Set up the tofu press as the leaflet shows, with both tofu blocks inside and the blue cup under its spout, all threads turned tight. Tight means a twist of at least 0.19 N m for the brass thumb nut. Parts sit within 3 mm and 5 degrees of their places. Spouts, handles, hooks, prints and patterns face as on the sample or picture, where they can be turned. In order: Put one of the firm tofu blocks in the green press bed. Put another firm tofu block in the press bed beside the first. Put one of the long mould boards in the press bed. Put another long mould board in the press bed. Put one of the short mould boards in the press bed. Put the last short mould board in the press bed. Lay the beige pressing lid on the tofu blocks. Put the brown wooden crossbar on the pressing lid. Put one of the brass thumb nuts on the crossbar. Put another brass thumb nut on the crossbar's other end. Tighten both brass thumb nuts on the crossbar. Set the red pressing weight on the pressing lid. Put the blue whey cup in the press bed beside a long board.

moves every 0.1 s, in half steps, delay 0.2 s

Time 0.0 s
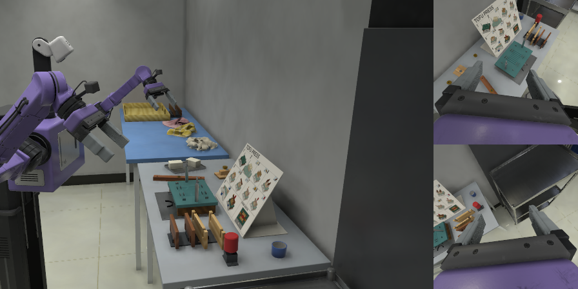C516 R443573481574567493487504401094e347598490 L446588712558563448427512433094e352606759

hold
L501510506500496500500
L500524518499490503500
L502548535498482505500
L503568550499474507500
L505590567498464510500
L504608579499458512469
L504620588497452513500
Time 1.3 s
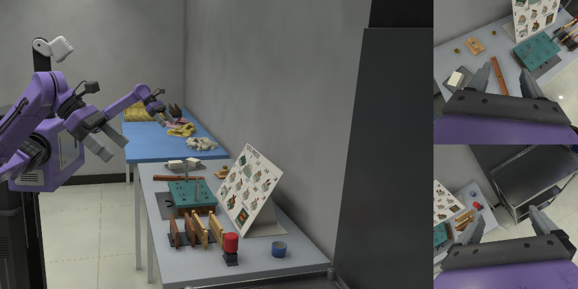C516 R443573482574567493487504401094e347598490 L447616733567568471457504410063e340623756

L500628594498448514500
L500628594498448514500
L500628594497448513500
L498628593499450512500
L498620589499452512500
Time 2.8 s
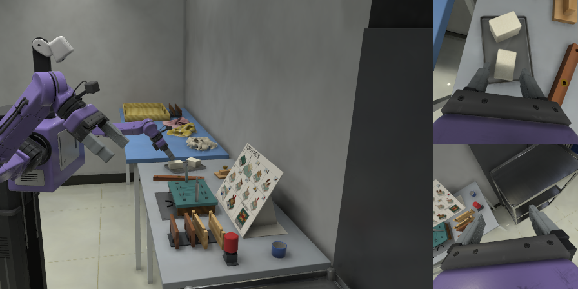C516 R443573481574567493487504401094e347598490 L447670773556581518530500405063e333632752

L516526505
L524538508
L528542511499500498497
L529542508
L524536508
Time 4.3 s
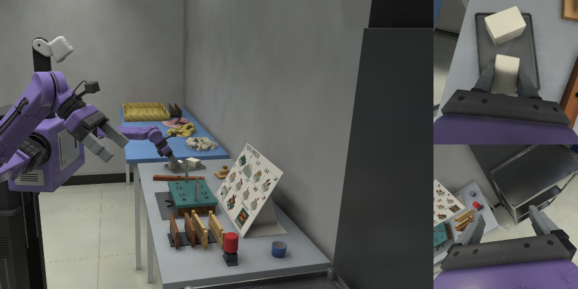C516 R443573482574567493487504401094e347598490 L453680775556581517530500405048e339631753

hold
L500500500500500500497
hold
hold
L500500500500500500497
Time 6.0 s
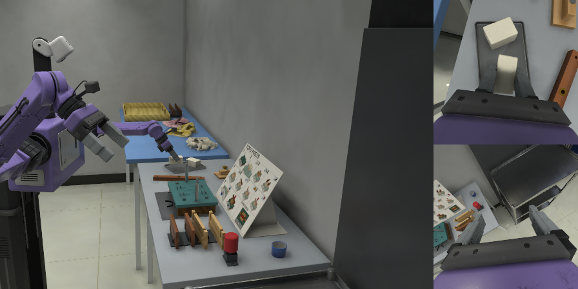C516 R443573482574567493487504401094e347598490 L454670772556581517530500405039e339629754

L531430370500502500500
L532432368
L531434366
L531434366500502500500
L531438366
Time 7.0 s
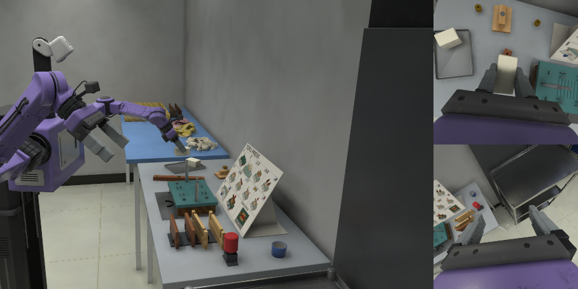C516 R443573482574567493487504401094e347598490 L466643722556581517528501404039e361598757

L533452356497504499500
L535454355
L535458355
L534468353
L533484356500504500500
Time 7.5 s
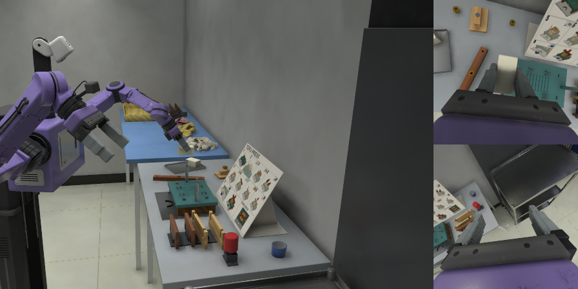C516 R443573482574567493487504401094e347598490 L473634695557581516527500404039e379577745

L529518371
L526552395
L517586431
L510606462
L505618484
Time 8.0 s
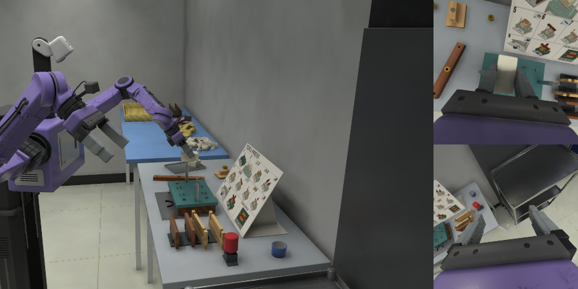C516 R443573481574567493487504401094e347598490 L479635670557581516525501403039e396569727

L503620496
L500604500
L498580501
L498550501
hold
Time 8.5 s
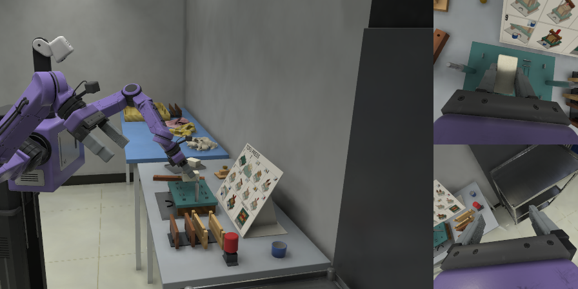C516 R443573482574567493487504401094e347598490 L480657667557581515525501403039e404577721

hold
hold
hold
L500500500499500498500
L498502501
L498508501
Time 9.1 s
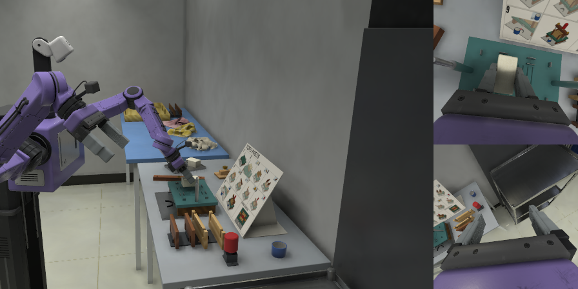C516 R443573481574567493487504401094e347598490 L479662667557581515525500403039e406580721

L498514501
L498520501
L500522500
L500518500
hold
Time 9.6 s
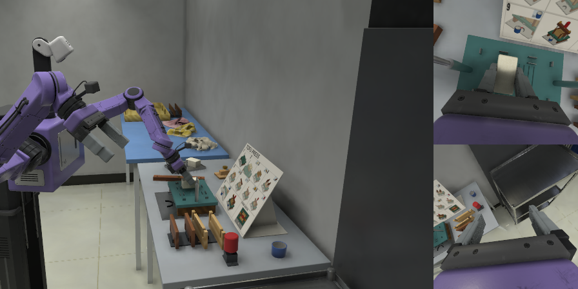C516 R443573481574567493487504401094e347598490 L479664667557581515525500403039e406581721

hold
hold
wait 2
L498502501500500500508
hold
hold
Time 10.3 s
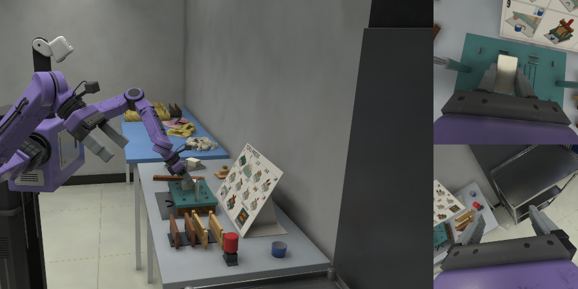C516 R443573481574567493487504401094e347598490 L479666667558580515525500403039e407582721

L500500500
L500500500
hold
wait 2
L500500500500500500513
hold
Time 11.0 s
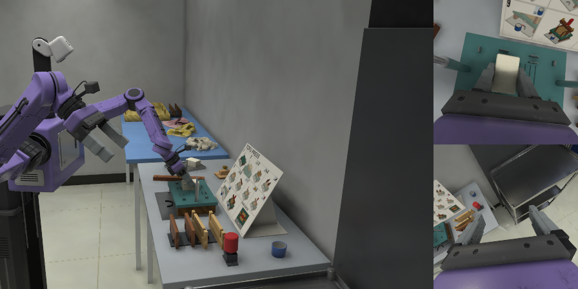C516 R443573481574567493487504401094e347598490 L479666667558580515525500403047e407582721

L500500500
hold
L500494500
L500484500
L500464500
L500442500
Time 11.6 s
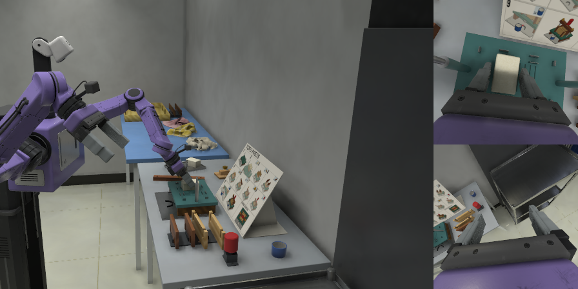C516 R443573481574567493487504401094e347598490 L479666667558580515525500403060e407582721

L500422500
L498410501
L500416500
L500432500
L500456500
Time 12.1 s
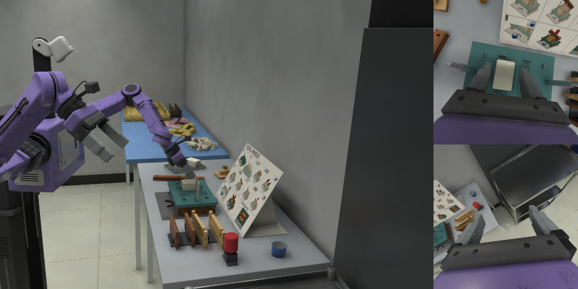C516 R443573481574567493487504401094e347598490 L479653667558580514525500403060e404577722

hold
hold
hold
hold
B501500499
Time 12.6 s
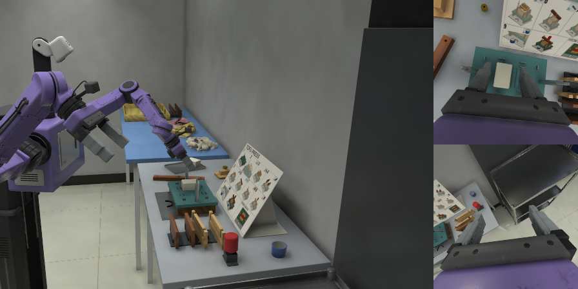C516 R443573481574567493487504401094e347598490 L479646667558580514525500403060e401573723

B510500495
B525500488
B540499480
B549499475
R512506496 B549499476
B541499481
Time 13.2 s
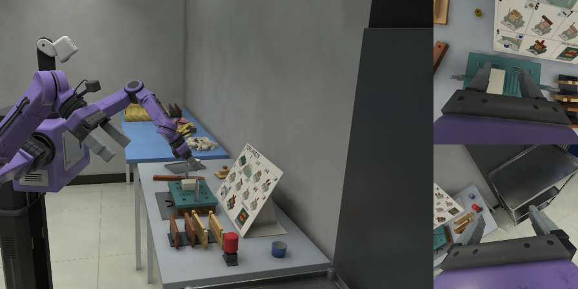C516 R446572478574566491484504401094e351598490 L488645662559580513522499402060e413573720

B525500487
L490492503
hold
hold
hold
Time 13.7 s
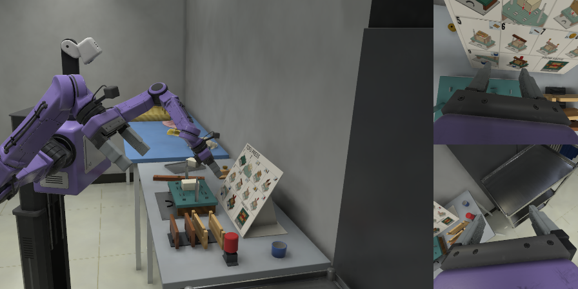C516 R457573469573567486478504403094e360598487 L509647651558581510516500401060e436573714

hold
hold
hold
hold
L494500523500496500500
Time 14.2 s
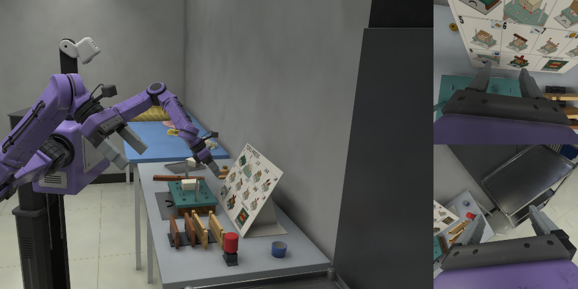C516 R456573470573567486478504403094e360598487 L508646651559581509516500401060e435573714

L488504547500492500500
L480506577500488500500
L474506600500484500500
L469508621500480500500
L465512634500478500500
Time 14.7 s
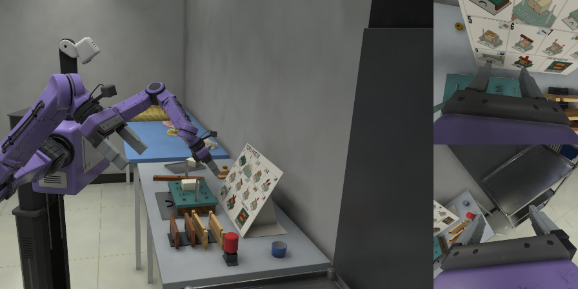C516 R456573470573567486478504403094e360598487 L507646657558580511519500402060e433573718

L462514642501476502500
L462516647501476502530
L461518649501474502500
L459520650501474502500
L458522649501474502500
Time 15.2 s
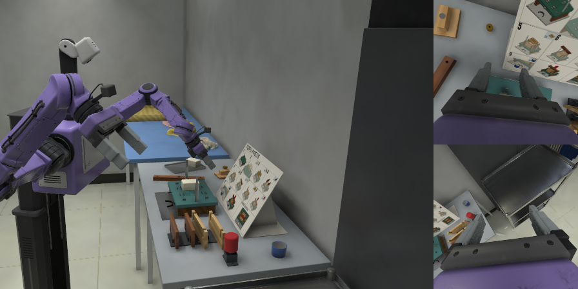C516 R456573470573567486478504403094e360598487 L500648682556580519533500405072e420577735

L460524648501474502500
L461526645500476500500
L461528645500476500500e395664550
L460530643500476500500e397674527
L459532646501474502500e401662507
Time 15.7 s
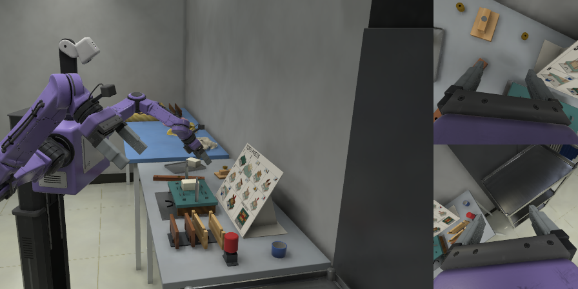C516 R456573470573567486478504403094e360598487 L492652711552581528548500412090e401593750

L457532651501472502500e411628493
L457534651501472502500e421598486
L457536651501474502500e427574483
L457538651503474501500e437558482
L457538651503474501500e446546482
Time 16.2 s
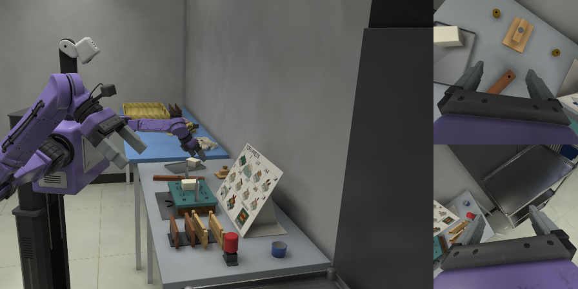C516 R456573470573567486478504403094e360598487 L485658738547581535561498421090e382622753

L458538649503474501500e456538484
L460536639501476502500
L465534625501480502500
L469530607501482502500
L474526587503486501500
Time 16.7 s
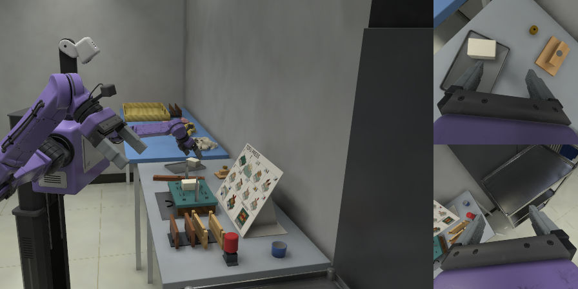C516 R456573470573567486478504403094e360598487 L477665766540582542573499432090e372632749

L484516557503490501500
L491510531
hold
hold
hold
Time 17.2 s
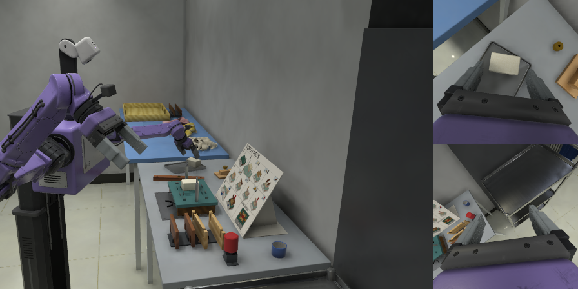C516 R456573470573567486478504403094e360598487 L472670782535582546579500439090e370634748

hold
L502508504
L506516508500498500500
L512528514
L516536519
L519538520
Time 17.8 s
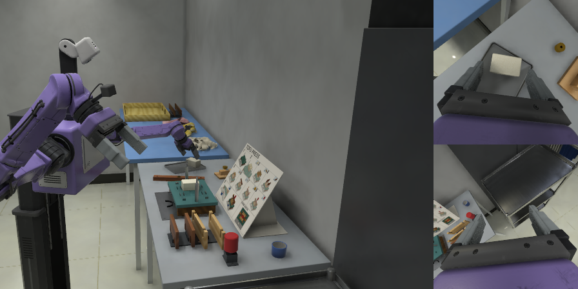C516 R456573470573567486478504403094e360598487 L472671783535581546580500439090e370634748

L516536519499500498497
L513530516499500498496
L510526515
L507516510500500500497
L504508504
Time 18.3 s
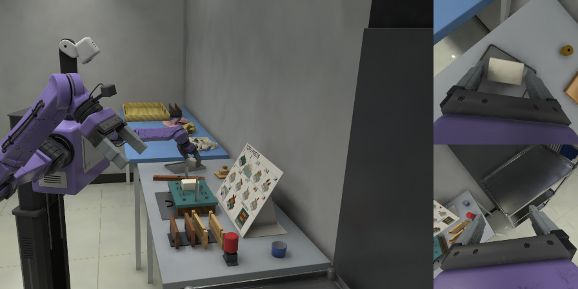C516 R456573470573567486478504403094e360598487 L475678787535582546580500440086e373635748

L503504501500500500497
hold
L500500500500500500497
hold
L500500500500500500497
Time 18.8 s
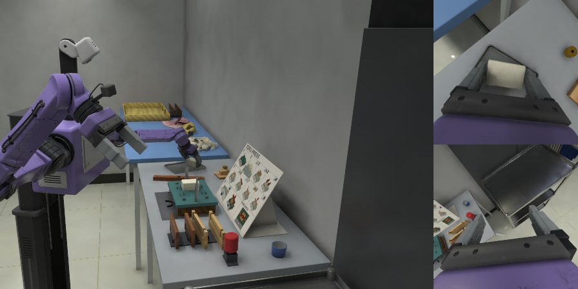C516 R456573470573567486478504403094e360598487 L476680788535582546580500440080e375635748

hold
L500500500500500500497
hold
hold
L500500500500500500497
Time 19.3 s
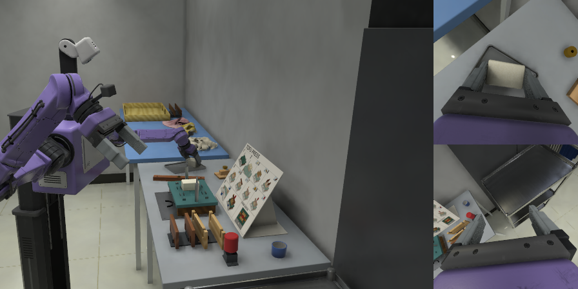C516 R456573470573567486478504403094e360598487 L476680788535582546580500440073e375635748

hold
hold
L500500500500500500497
hold
hold
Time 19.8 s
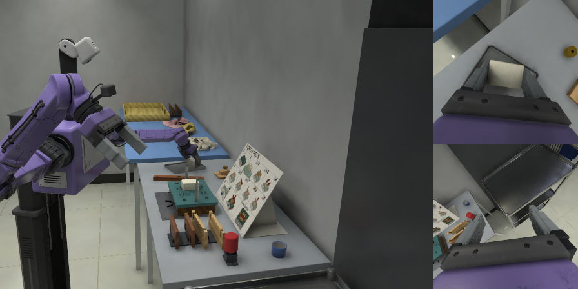C516 R456573470573567486478504403094e360598487 L476680788535582546580500440068e375635748

L500500500500500500497
hold
hold
L500500500500500500497
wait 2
L500484500
L503466496500502500500
L512448474500512500500
L523442448500526500500e502492504
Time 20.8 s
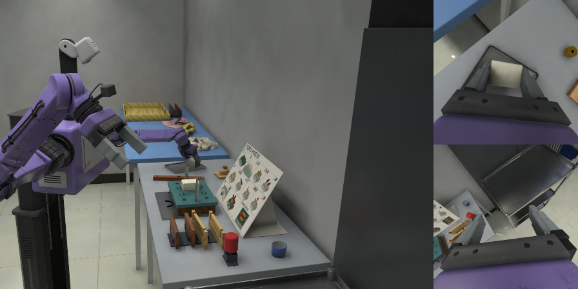C516 R456573470573567486478504403094e360598487 L476680788535582546580500440063e375635748

L536444419500538500500
L541450403500546500500
L543458393500550500500
L542462392500552500500
L538464389499552498500
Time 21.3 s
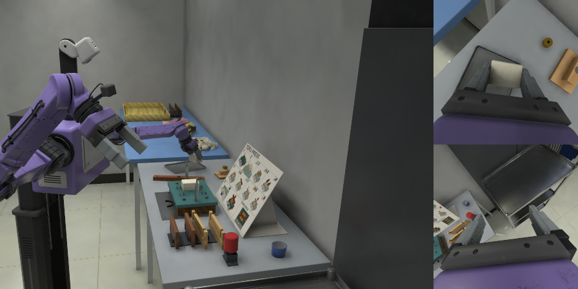C516 R456573470573567486478504403094e360598487 L481670778542582540569500428063e375633749

L536464388499552498500
L531466388499552498500
L529466389500554500500
L527466388500554500500
L524466387500554500500
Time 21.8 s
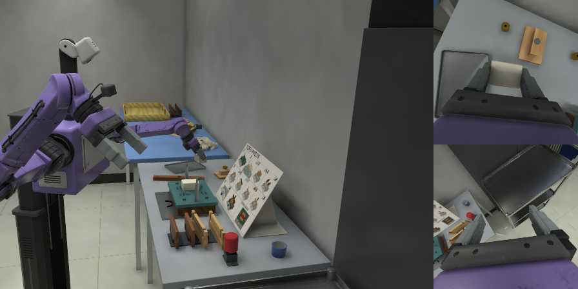C516 R456573470573567486478504403094e360598487 L489663757553582523540500409063e377630750

L521468386500552500500
L517470386500552500500e525482505
L512470386498552501500e528474506
L510472387497554499500e529460508
L508472386499554498500e530448510
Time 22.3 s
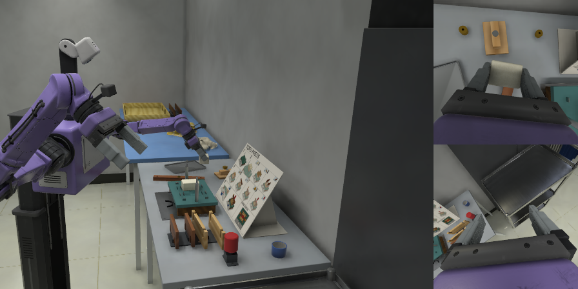C516 R456573470573567486478504403094e360598487 L493657735557582504506500400063e381626752

L503474386500554500500
L499476386500552500500
L497474387498552501500
L493478387498552501500
L491476388497552499500
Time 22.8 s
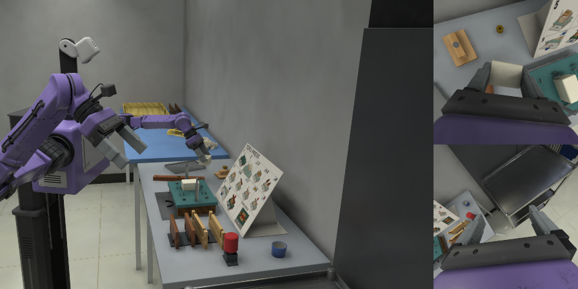C516 R456573470573567486478504403094e360598487 L495652713555582483470500404063e387616753

L486478388499552498500
L482480388499552498500e546424488
L479482387500554500500
L476482386498554501500
L474482386498554501500
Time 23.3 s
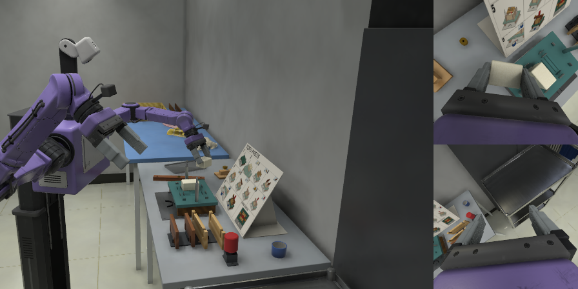C516 R456573470573567486478504403094e360598487 L493648691546582465439500420063e396602753

L470482387498552501500
L466484387497552499500
L462488389497552499500
L460506393499552498500
L461526401500548500500
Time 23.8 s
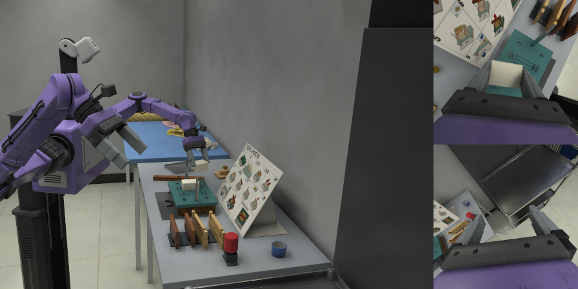C516 R456573470573567486478504403094e360598487 L488645669530582451415500447063e406589747

L472560427500536500500
L484586454498522501500
L492590479
L496578493
L499550498
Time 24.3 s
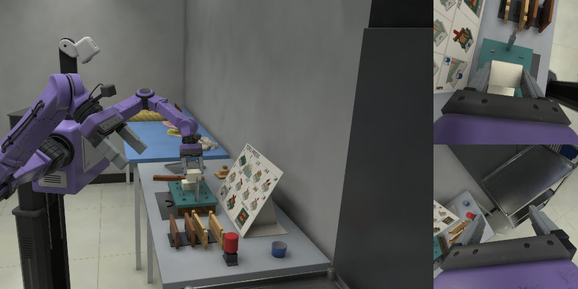C516 R456573470573567486478504403094e360598487 L482651652515582445404500473063e417584740

hold
L500508500
hold
hold
L499500503
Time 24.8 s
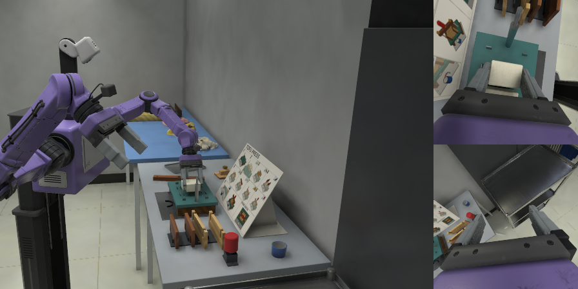C516 R456573470573567486478504403094e360598487 L482662650514582444403500475063e420587739

L499502503
L501508502
L500514500
L500520500500502500500
L500522500
L500518500
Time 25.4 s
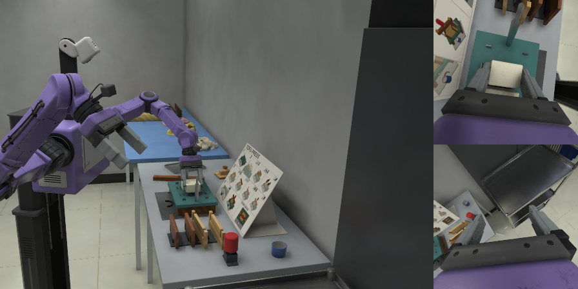C516 R456573470573567486478504403094e360598487 L482663651514582444403500474063e420587739

L500512500
hold
hold
hold
hold
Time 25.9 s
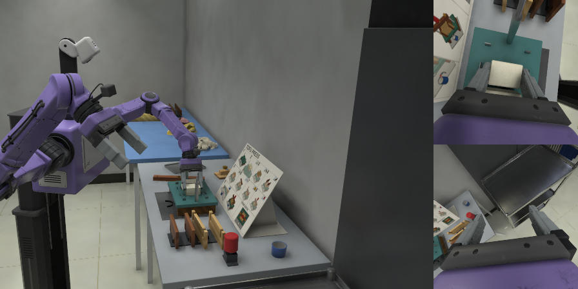C516 R456573470573567486478504403094e360598487 L482666651514582444403500475063e421588738

L498502501500500500511
hold
hold
hold
hold
hold
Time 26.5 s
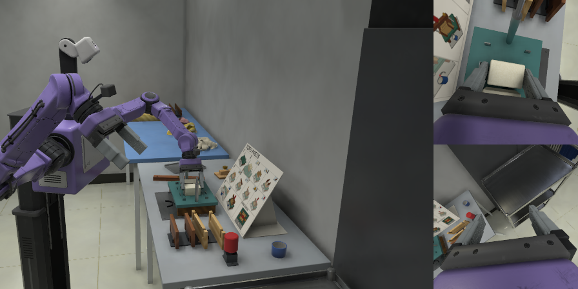C516 R456573470573567486478504403094e360598487 L481666651514582444403500475074e421588738

hold
hold
L503500501500500500513
hold
hold
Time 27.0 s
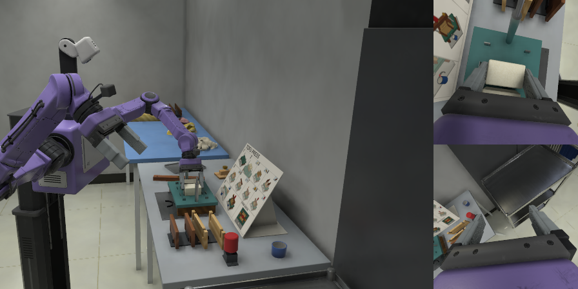C516 R456573470573567486478504403094e360598487 L481666651514582444403500475074e421588738

L500500500
L500492500
L499478498
L501450497
L501420493
L502394481500498500500
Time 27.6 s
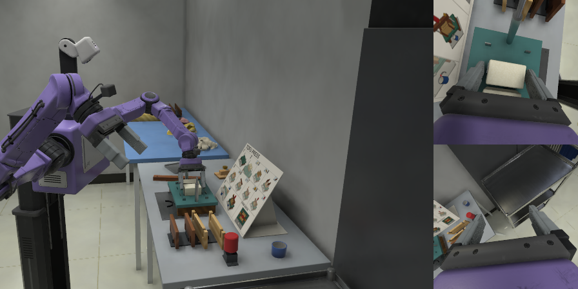C516 R456573470573567486478504403094e360598487 L482665651514582444403500475087e421588739

L503380465
L506384441e511442468
L509398415500498500500
L511426394500498500460
L514454377500496500460
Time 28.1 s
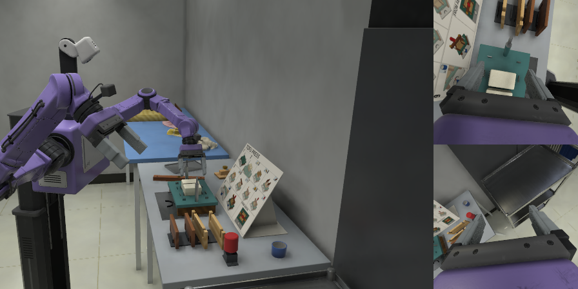C516 R456573470573567486478504403094e360598487 L482647646515582444403500474087e419582738

L515488369500496500460
L514516368500496500469
L515540369
L513558375
L513570379497498499500
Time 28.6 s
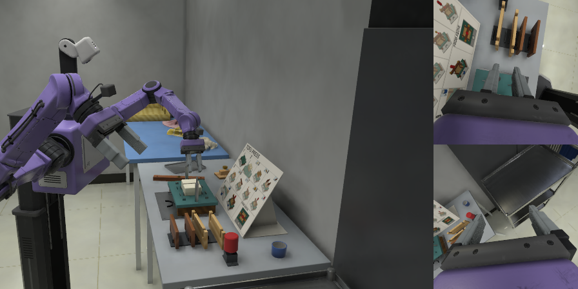C516 R456573470573567486478504403094e360598487 L485638624515582445404500472020e430572721

L513580384497496499500e553520386
L512584391
L512584400499496498500
L511576414
L509562433
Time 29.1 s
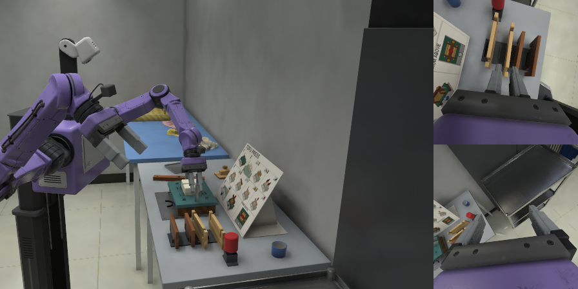C516 R456573470573567486478504403094e360598487 L488651600516582445404499471020e442574699

L506544454
L504526476
hold
L501504497
hold
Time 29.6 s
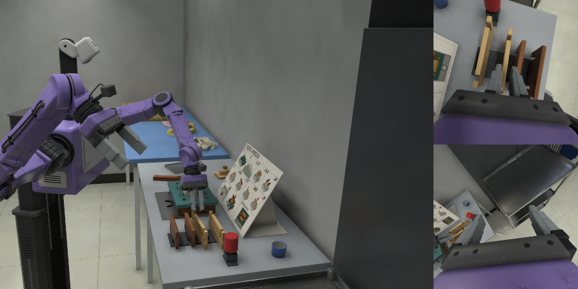C516 R456573470573567486478504403094e360598487 L489662587517582445405500470020e447580685

hold
L503514492
L505526484
L508540476
L508544471
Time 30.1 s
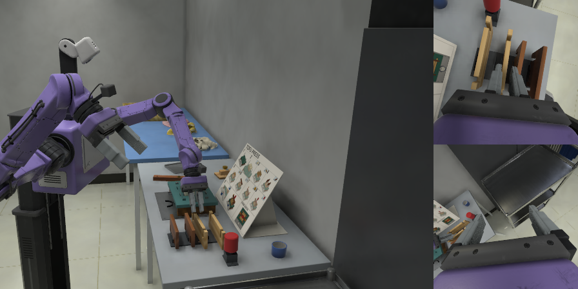C516 R456573470573567486478504403094e360598487 L490663586517582445405500470020e447581684

L511542472
L508536476
L505524484
hold
hold
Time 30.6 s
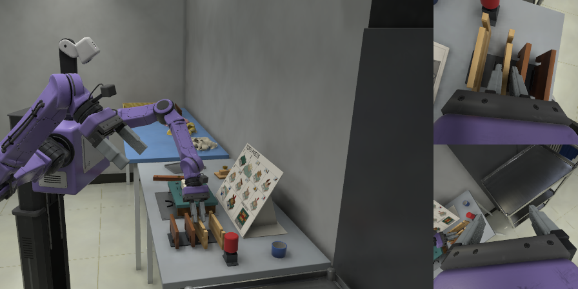C516 R456573470573567486478504403094e360598487 L491671581517582445405500470020e449587679

L500502500500498500480
hold
hold
hold
L500496500
